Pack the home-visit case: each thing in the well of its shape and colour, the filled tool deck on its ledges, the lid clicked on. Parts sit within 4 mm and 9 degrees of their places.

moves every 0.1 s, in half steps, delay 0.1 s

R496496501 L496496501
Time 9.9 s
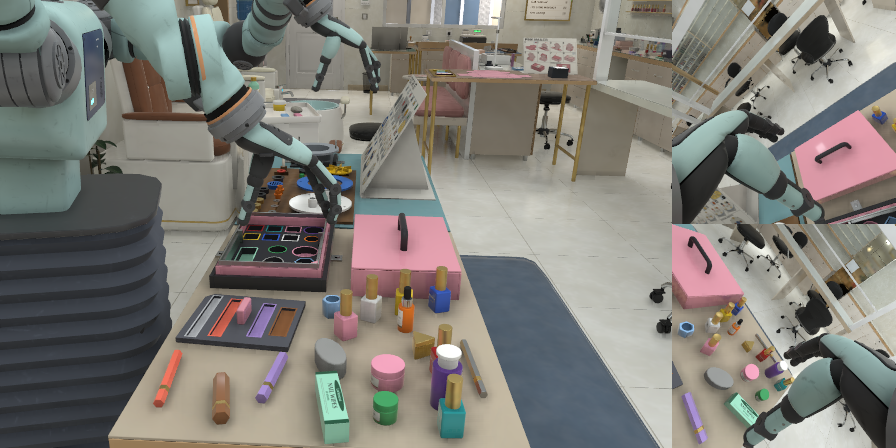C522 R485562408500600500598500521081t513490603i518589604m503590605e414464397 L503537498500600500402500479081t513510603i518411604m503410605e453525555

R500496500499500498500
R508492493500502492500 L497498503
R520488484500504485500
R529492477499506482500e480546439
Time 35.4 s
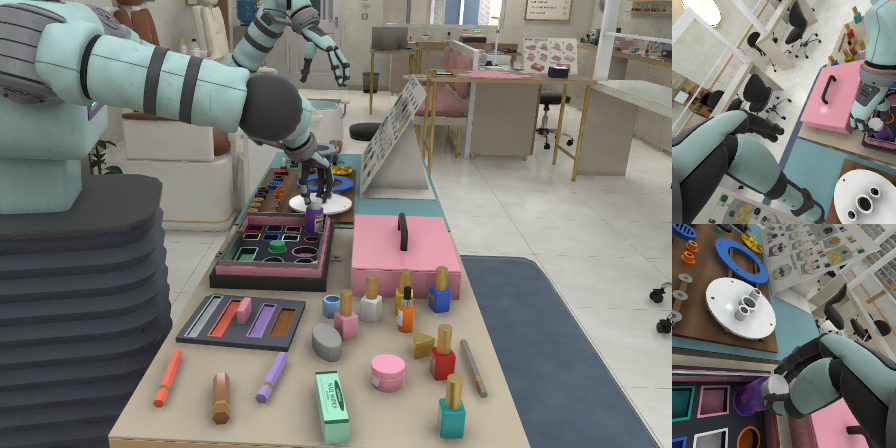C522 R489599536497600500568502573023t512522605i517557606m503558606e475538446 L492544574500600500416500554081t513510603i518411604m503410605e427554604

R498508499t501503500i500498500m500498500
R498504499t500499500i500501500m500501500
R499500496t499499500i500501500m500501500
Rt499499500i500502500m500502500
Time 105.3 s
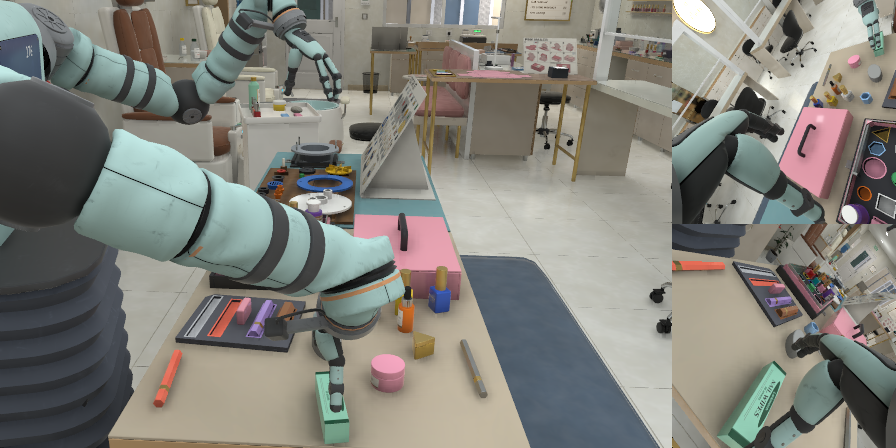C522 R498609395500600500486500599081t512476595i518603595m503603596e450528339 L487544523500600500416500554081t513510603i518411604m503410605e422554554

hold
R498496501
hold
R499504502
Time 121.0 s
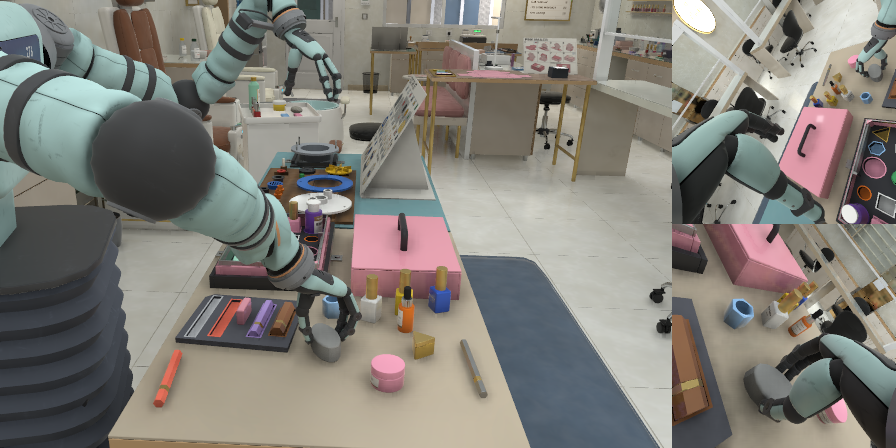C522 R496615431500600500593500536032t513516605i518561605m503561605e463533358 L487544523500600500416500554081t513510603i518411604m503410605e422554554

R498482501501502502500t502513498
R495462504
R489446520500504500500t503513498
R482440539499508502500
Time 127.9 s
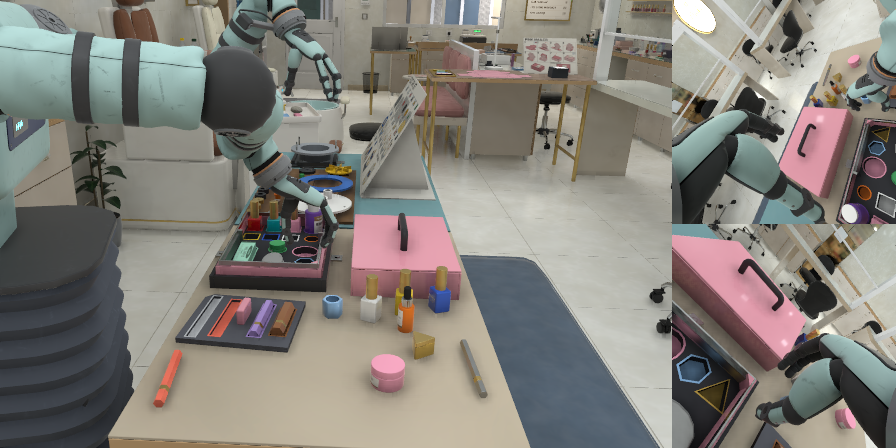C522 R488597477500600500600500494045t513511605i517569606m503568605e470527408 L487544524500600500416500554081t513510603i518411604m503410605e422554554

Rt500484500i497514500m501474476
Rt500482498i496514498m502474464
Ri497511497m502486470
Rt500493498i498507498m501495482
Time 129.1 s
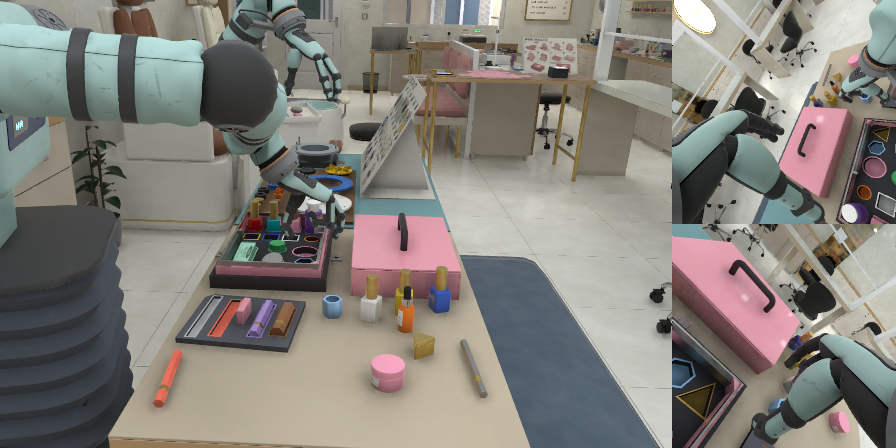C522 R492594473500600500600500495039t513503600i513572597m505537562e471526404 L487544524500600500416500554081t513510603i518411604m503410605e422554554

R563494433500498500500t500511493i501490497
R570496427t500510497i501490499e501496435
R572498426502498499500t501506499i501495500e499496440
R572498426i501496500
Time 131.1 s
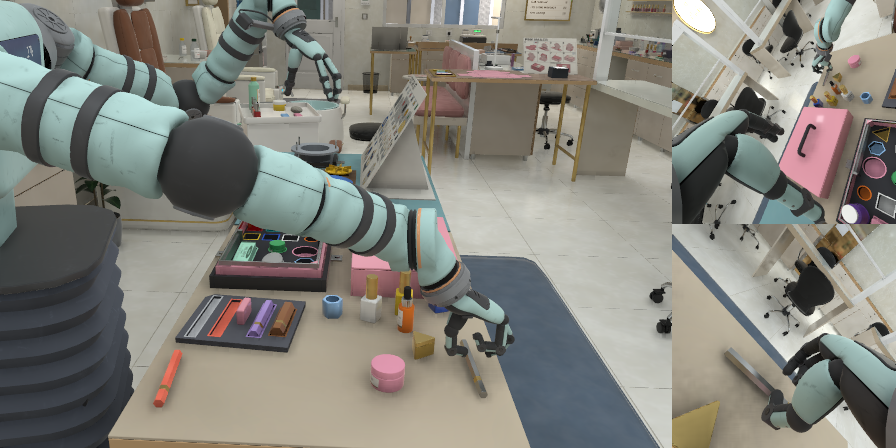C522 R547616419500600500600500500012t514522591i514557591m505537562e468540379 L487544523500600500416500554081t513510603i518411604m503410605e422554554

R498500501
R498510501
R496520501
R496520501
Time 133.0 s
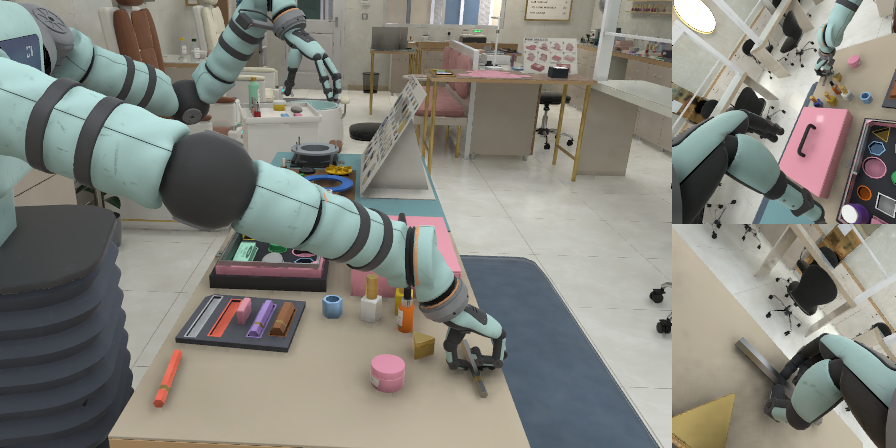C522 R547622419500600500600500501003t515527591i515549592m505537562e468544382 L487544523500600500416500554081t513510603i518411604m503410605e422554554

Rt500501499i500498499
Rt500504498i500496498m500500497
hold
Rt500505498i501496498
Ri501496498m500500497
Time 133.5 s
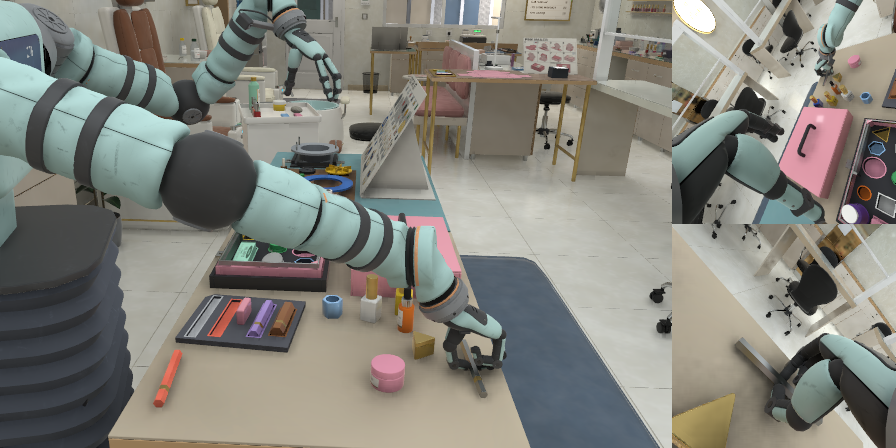C522 R547622419500600500600500501002t515528590i515547591m505537560e468544382 L487544523500600500416500554081t513510603i518411604m503410605e422554554

hold
Rm500500497
hold
Rm500500497
R496496501
hold
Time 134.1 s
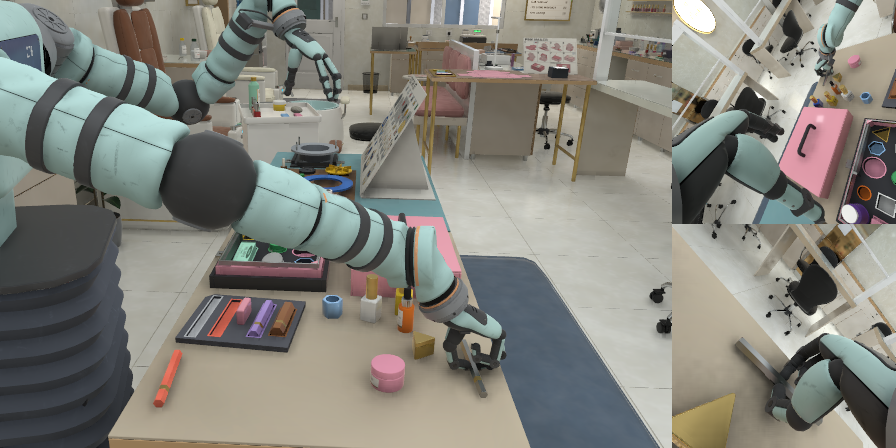C522 R547622419500600500600500501001t515528590i516547591m505537556e468544382 L487544523500600500416500554081t513510603i518411604m503410605e422554554

Rm500501498
hold
hold
R496484499
R494470500
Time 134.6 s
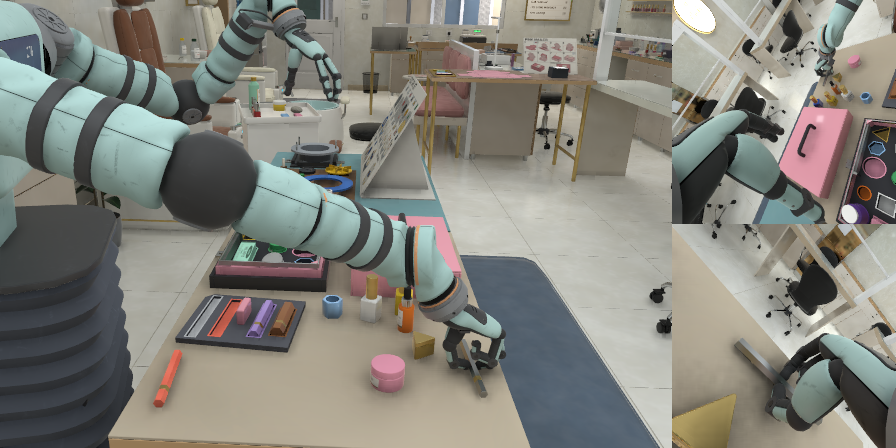C522 R547622419500600500600500501002t515528590i516547591m505538553e468544382 L487544523500600500416500554081t513510603i518411604m503410605e422554554

R488456502500494500500
R478446504500484500500
R469448507502474499500
R461454510502468501500e498462457
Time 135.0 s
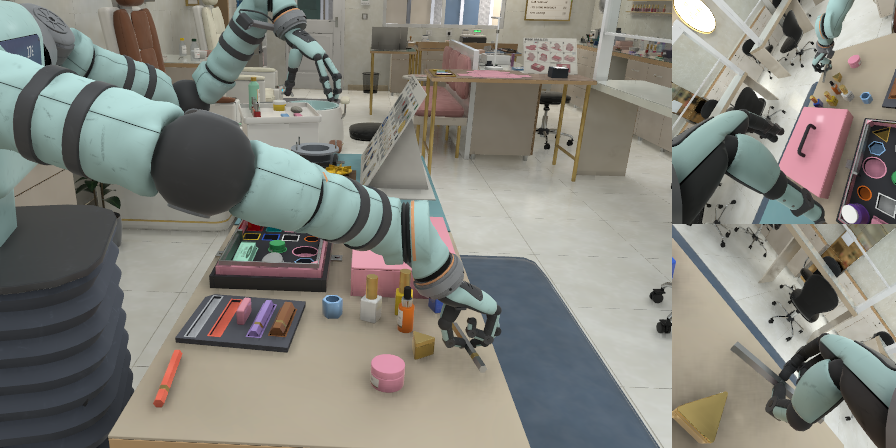C522 R544613420501600500600499509001t515528590i516547591m505538553e468539375 L487544523500600500416500554081t513510603i518411604m503410605e422554554

R457462511502464501500
R456470513502462501500
R456476513503464503500
R454480514501464504500
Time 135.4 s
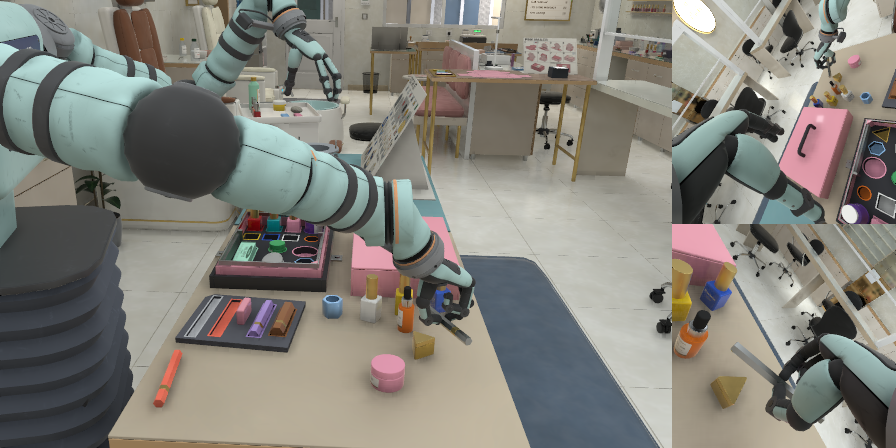C522 R535606423500600502594499535001t515528590i516547591m505538553e467531366 L487544523500600500416500554081t513510603i518411604m503410605e422554554

R454482514502462501500
R456486513502462501500t501504498i500496498
R456488513501462504500
R454490514501462504500
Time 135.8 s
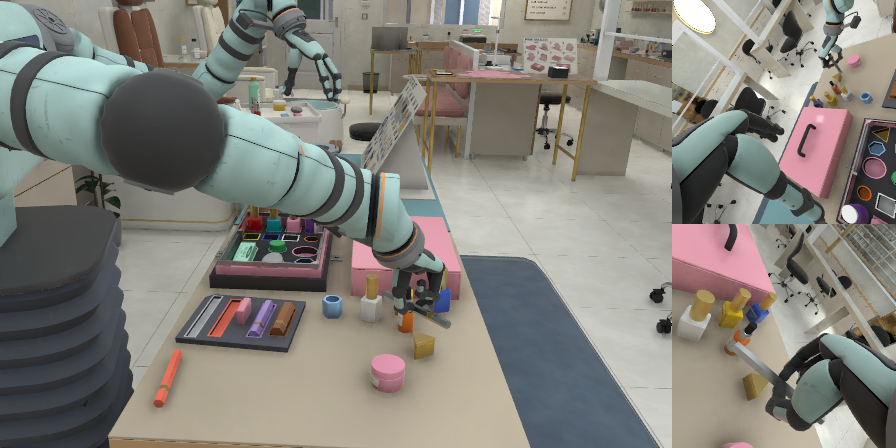C522 R526603426499600502580500560001t515528590i515547591m505538553e465528360 L487544523500600500416500554081t513510603i518411604m503410605e422554554

R454492514502462501500
R456494513502462501500
R455496516503462503500
R454496514501464504500
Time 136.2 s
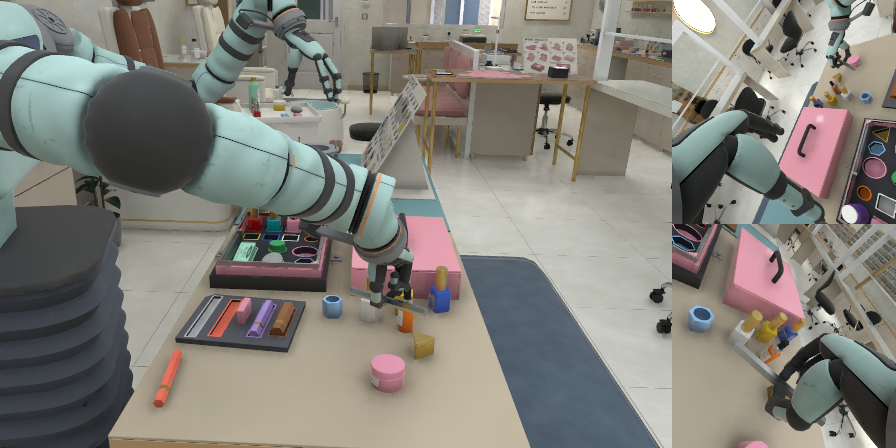C522 R517602429497600503560500580001t515528590i515547591m505538553e463528356 L487544523500600500416500554081t513510603i518411604m503410605e422554554

R456496513501464502500
R456496513501462502500
R456498513501462504500
R457498515501464504500
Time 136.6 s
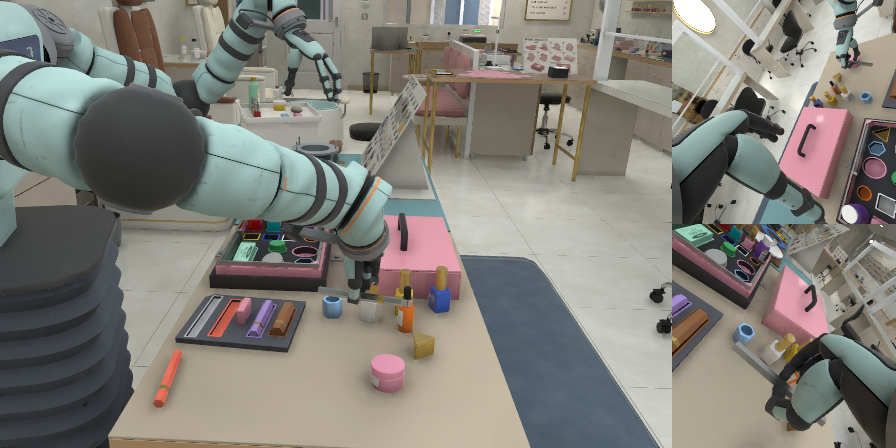C522 R507601432495600502535500594001t515528590i515547591m505538553e462530355 L487544523500600500416500554081t513510603i518411604m503410605e422554554

R457498515501464502500
R456496513501464502500
R456498513501464502500
R457496515501462502500e507508515
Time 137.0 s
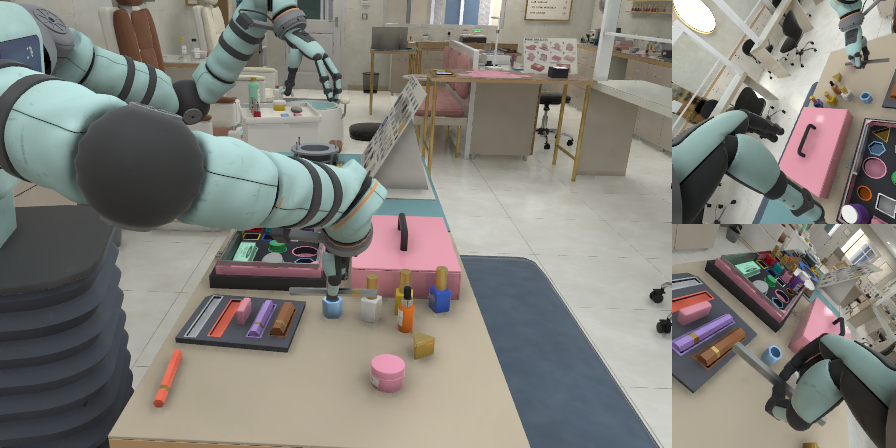C522 R498602435493600500508500600001t515528590i515547591m505538553e461534355 L487544523500600500416500554081t513510603i518411604m503410605e422554554

R456496513501462502500
R456496513499464502500
R457498515499464502500
R457498515499464502500
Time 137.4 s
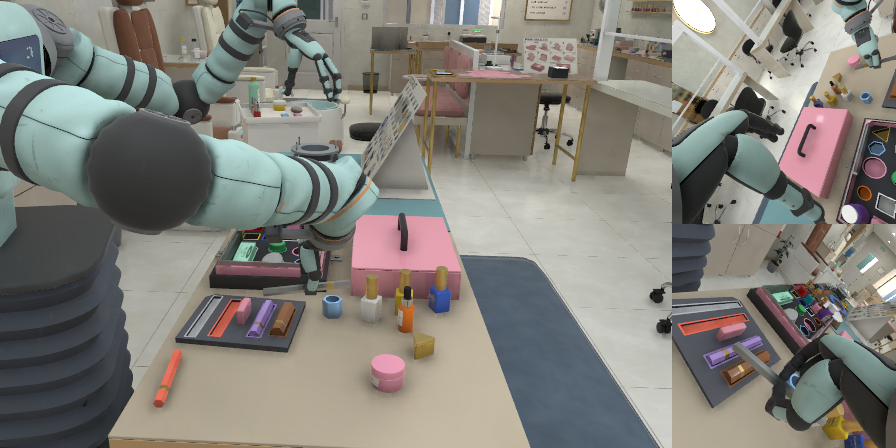C522 R489602438492600498480500598001t515528590i515547591m505538553e462535357 L487544523500600500416500554081t513510603i518411604m503410605e422554554

R456496513499464504500
R458496513499464502500
R458498515501464502500
R457496515499464502500
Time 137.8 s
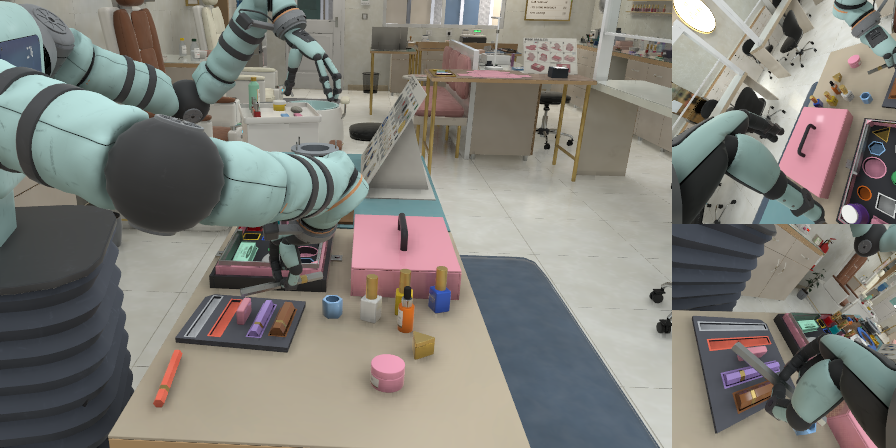C522 R479602441491600495453500588001t515528590i515547591m505538553e464537361 L487544523500600500416500554081t513510603i518411604m503410605e422554554

R454496514499464502500
R456498513499464502500
R456498513498464501500e512500534
R456498513498462501500e513496536
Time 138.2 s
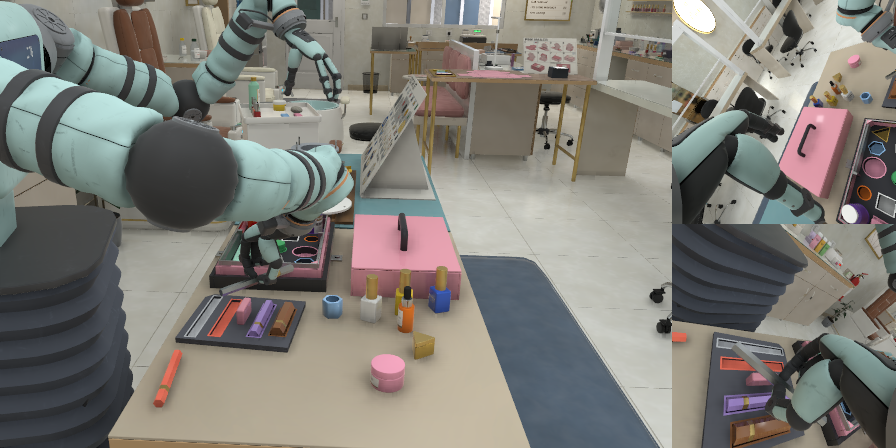C522 R470602444492599492431500572001t515528590i515547591m505538553e466539367 L487544523500600500416500554081t513510603i518411604m503410605e422554554

R456500513498462501500
R457504515499464502500
R456506513499464502500
R456510513498464501500
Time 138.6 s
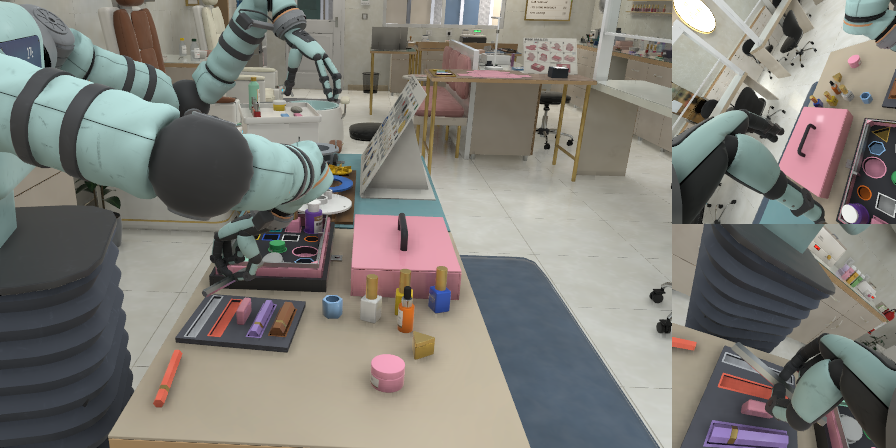C522 R461603447494599489413500550001t515528590i515547591m505538553e468539375 L487544523500600500416500554081t513510603i518411604m503410605e422554554

R458514513498464501500
R460518512498466501500
R464524511498470501500t501504499i501495498
R469530507500476500500
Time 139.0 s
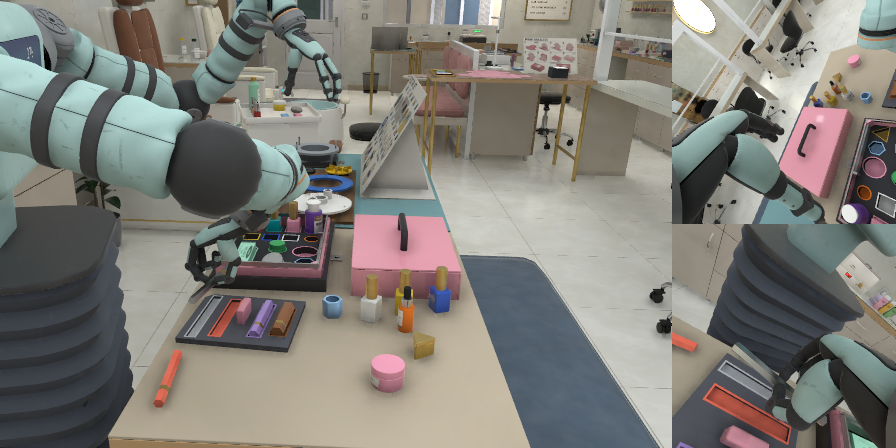C522 R452607450496599486403500525001t515528590i515547591m505538553e469542384 L487544524500600500416500554081t513510603i518411604m503410605e422554554

R480530504500486500500
R490526501500494500500
R496514499
R498502499
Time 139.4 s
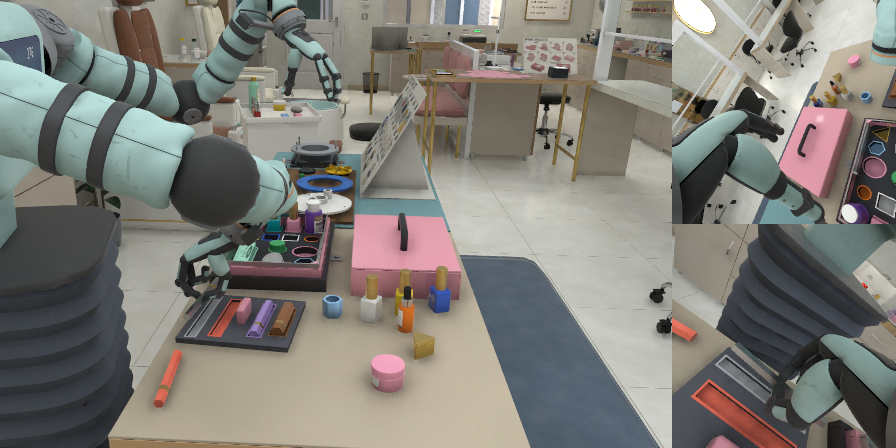C522 R448614451498599485401500515001t515528590i516546592m505538553e468547389 L487544524500600500416500554081t513510603i518411604m503410605e422554554

R498498499
hold
hold
R499504498
R499512498500498500500
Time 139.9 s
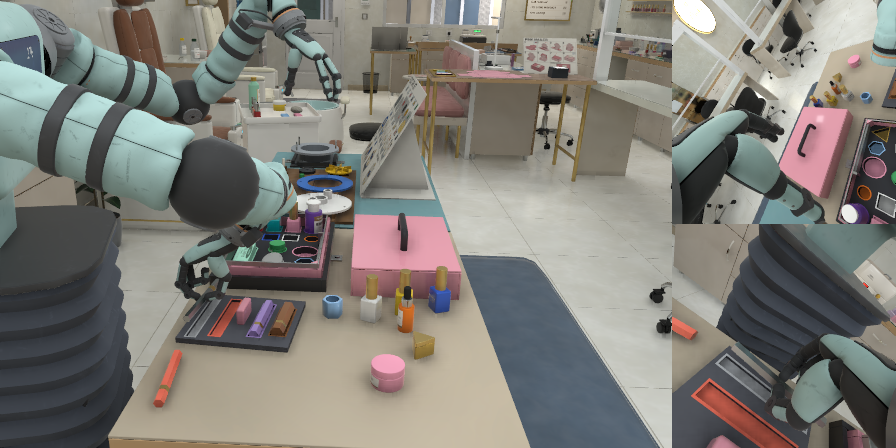C522 R448614451498599486401500515001t515528590i516546592m505538553e468547389 L487544524500600500416500554081t513510603i518411604m503410605e422554554

R499516498502498499500
R498514499
R498510499
R499506498
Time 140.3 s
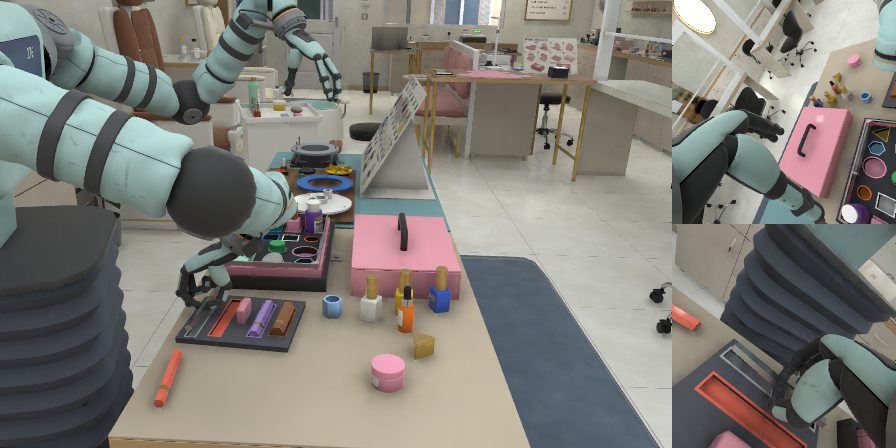C522 R448618451498599486401500514001t515528590i516546592m505538553e467550389 L487544524500600500416500554081t513510603i518411604m503410605e422554554

R499504498
R498504499
R498500501
R499498502
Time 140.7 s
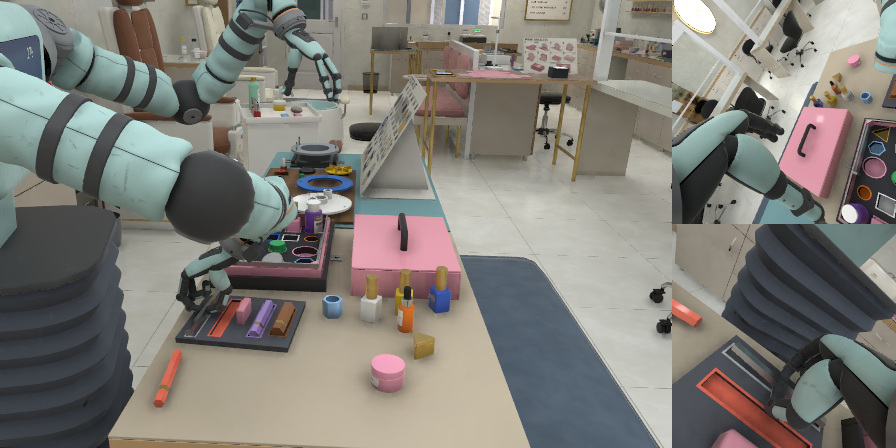C522 R449619451498599486401500514001t515528590i516546592m505538553e466551389 L487544524500600500416500554081t513510603i518411604m503410605e422554554

R498500501506500498500
R499502496510500497500
R499500496508500498500
hold
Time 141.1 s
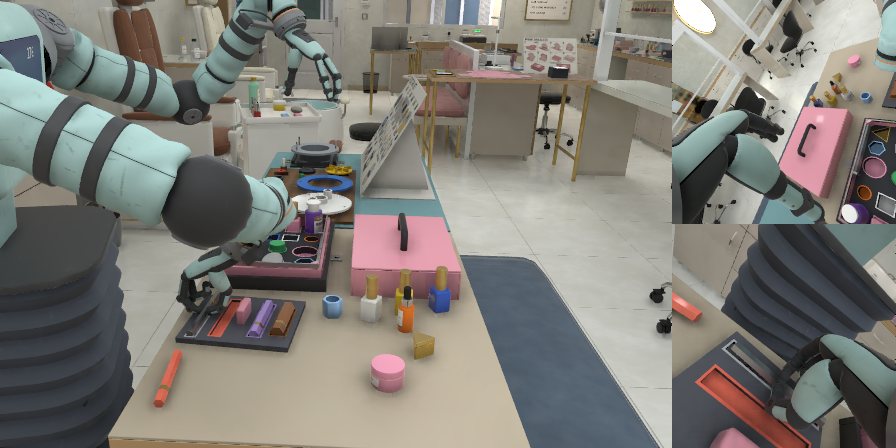C522 R449620451499600490401500514001t515528590i516546592m505538553e466552388 L487544524500600500416500554081t513510603i518411604m503410605e422554554

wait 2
Rt500502499i500498499 Lt500495501i500505501m500506500
Rt501500500i500499500 Lt500489501i500511501m500511500
Rt500499500i500501500 Lt500489501i500512501m500512500
Rt500498500i500502500 Lt500488500i500511500m500512500
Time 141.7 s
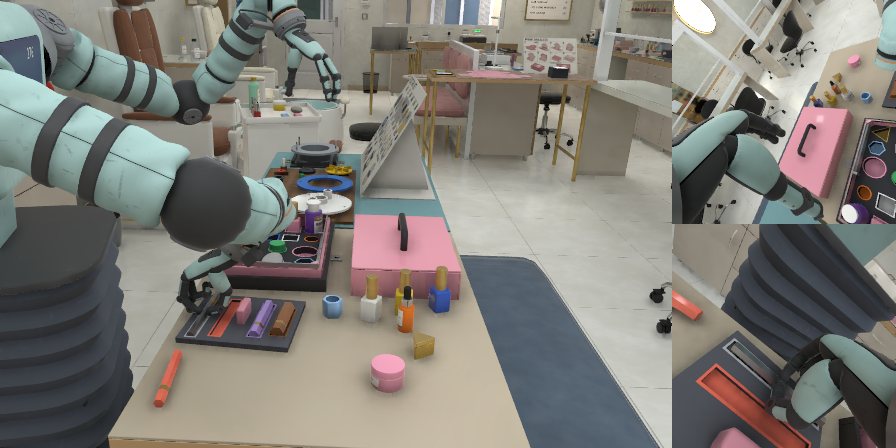C522 R449620451499600491401500514001t515528590i516546592m505538553e466552387 L487544524500600500416500554076t513505604i518417605m504416605e422554554

Rt500497500i500503500 Lt500489500i500511500m500512500
Rt500497500i500503500 Lt500489500i500511500m500512500
Rt499495500i499508500m500499504 Lt500496500i500501500m500501500
Rt499498500m500500505 Lt501487498i500507499m500504499
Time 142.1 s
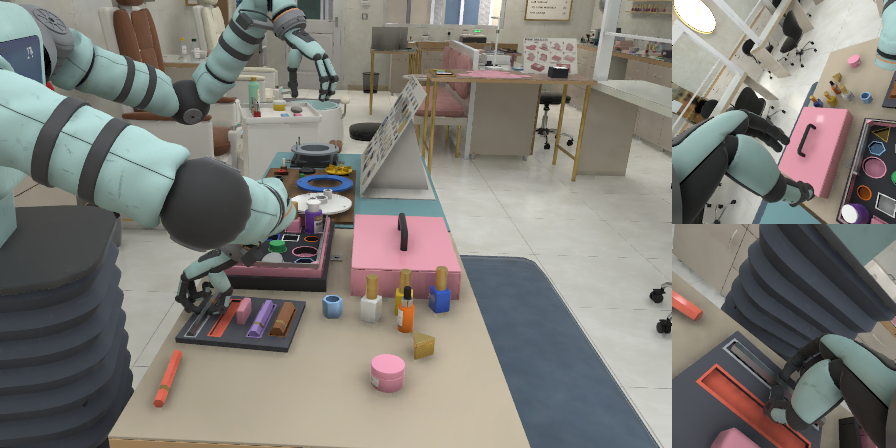C522 R449620451499600491401500514006t515525590i516549592m505538553e466552387 L487544524500600500416500554047t513491605i518431606m504431605e422554554

Rm500500505 Lt500497500i500504500m500504500
Rm500500505 Li500502500m500501500
Rm500500504 Lt500489499i500508499m500505500
Rm500499504 Lt499500500i500501500m500501500
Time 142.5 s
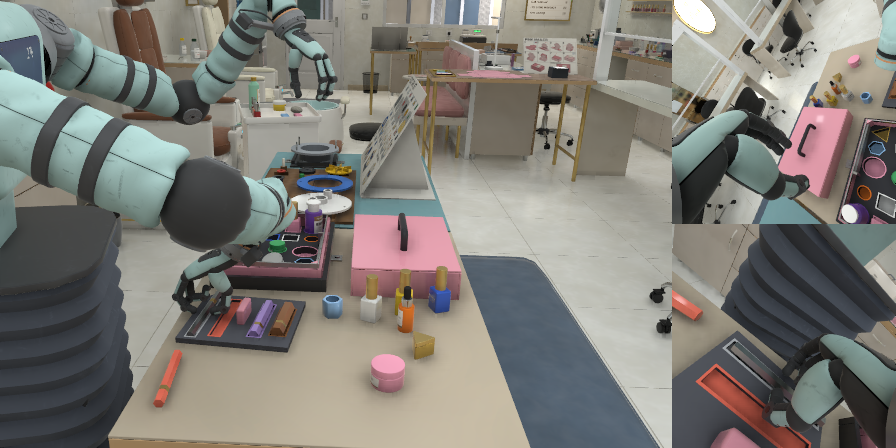C522 R449620451499600491401500514011t515523590i515556592m505537558e466552387 L487544524500600500416500554037t513485604i518436605m504435605e422554554

Lt500502500i500499500
Rm500500501
L501494489
L508492471500502500500t500501500
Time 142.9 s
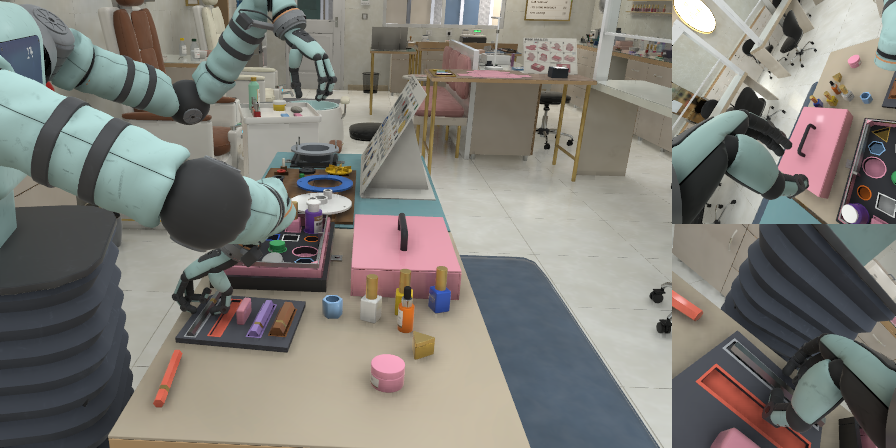C522 R449620451499600491401500514010t514523590i515556592m505536562e466552387 L487544524500600500416500554035t513484604i518437605m504436605e422554554

L515492452500506500500
L522496435500506500500e533498457
R499490498 L528504419500508500500e539506440
R499476498 L531510409499508498500e539508434
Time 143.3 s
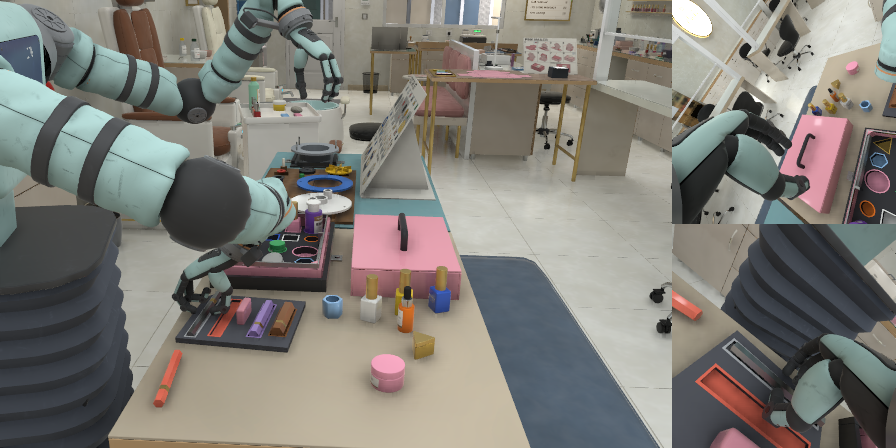C522 R449620451499600491401500514011t514523590i515556592m505537562e466552387 L490544514499600500418500557036t513485604i518436605m504436605e427552549

R501460496500502500500 L533516407499508498500e533510430
R504442493500506500500 L531522407499508498500e530512426
R511428486501514502500 L529528408499510498500e524514426
R523420479501524502500 L530536412501510498500e518514428
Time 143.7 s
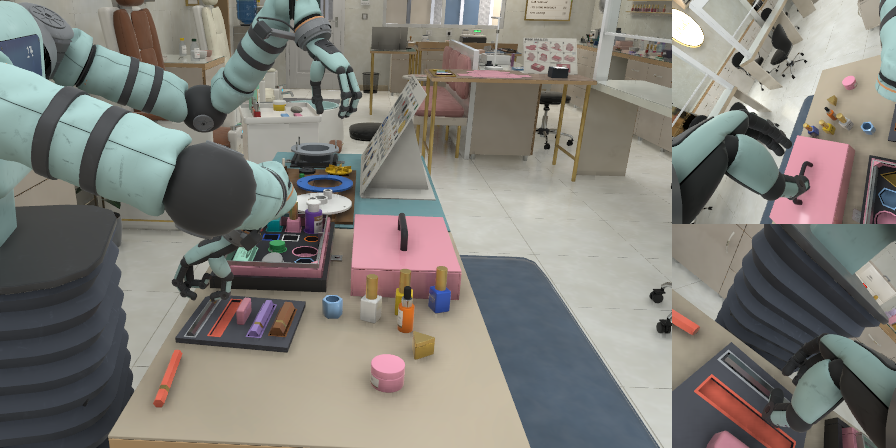C522 R449612451499600491401501516011t514523590i515556592m505537562e467547385 L498548494499600500422500562037t513485604i518436605m504436605e435554534

R531422472502530499500 L531540414501508498500e512510436
R532434467502534499500 L527548415499508498500e508502458
R535444469500536500500 L527556421499508498500e509492481
R535452469500536500500 L524562428499506498500e510486491
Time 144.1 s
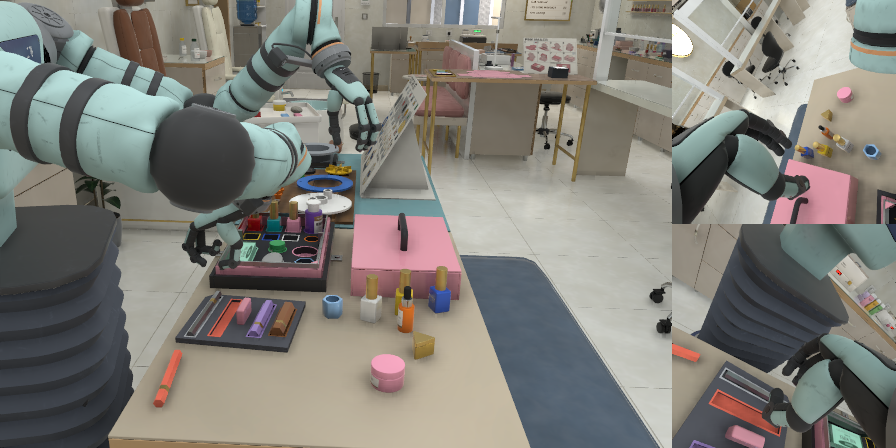C522 R456596445498600493407500537011t514523590i515556592m505537562e468536373 L505558475499600500426499568037t513485604i518436605m504436605e438555521

R535460469500536500500 L523568439498506499500e508486493
R535464469500536500500 L521576446498506499500e508486491
R535466469502536499500 L515582454e505492488
R533470469502536499500 L512584465498502499500e498508480
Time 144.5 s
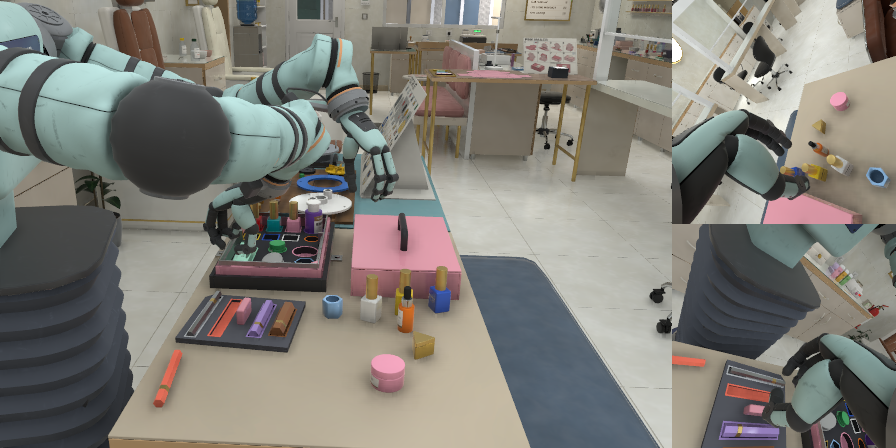C522 R464587438496600495421500561011t514523590i515556592m505537562e465529361 L511573460499600501430499571037t513485604i518436605m504436605e440552518

R533472469500536500500 L508578477498502499500
R533474471500536500500 L504568486
R533476471501536498500 L500554494499502498500
R533478471501536498500 L498540499
